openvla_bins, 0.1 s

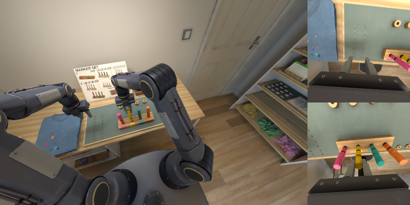R -167 58 685, 7 79 61, 96 -22 18, 21. L -422 86 637, 0 61 79, 96 -22 17, 39. Base. Camera 758, 0 -61 -79

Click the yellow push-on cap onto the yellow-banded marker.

128 130 128 141 125 130 35 128 128 128 128 128 128 90 128 128 128
